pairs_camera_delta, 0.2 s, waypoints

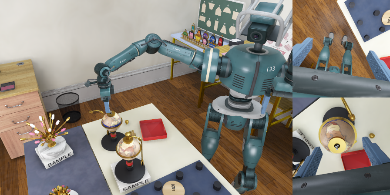R -206 42 1187, 2 83 56, -17 -55 82, 82. L 463 52 761, 1 83 55, -96 -15 24, 110. Base. Camera 1723, -1 -83 -55

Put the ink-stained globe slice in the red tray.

R: position x=+15 y=+8 z=-6 rotation rx=-0.7 ry=+5.6 rz=+4.6 grip=+28 | L: position x=+0 y=+0 z=+0 | base forward=+0 left=+0 turn_left=+0.0
